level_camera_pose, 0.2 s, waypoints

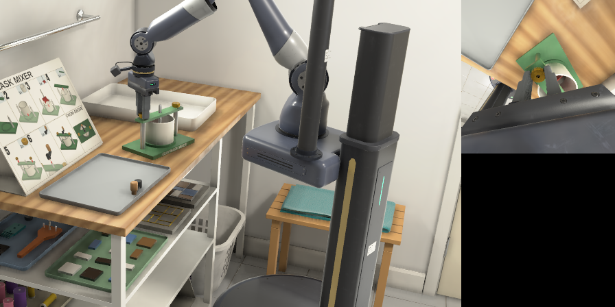R -228 636 1844, 0 100 0, -60 0 80, 25. Base. Camera 769, 2 38 93, 100 -7 0
R443659711500600500440500580025 B500500500

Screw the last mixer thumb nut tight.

R444659711501600500481500598032 B501500500
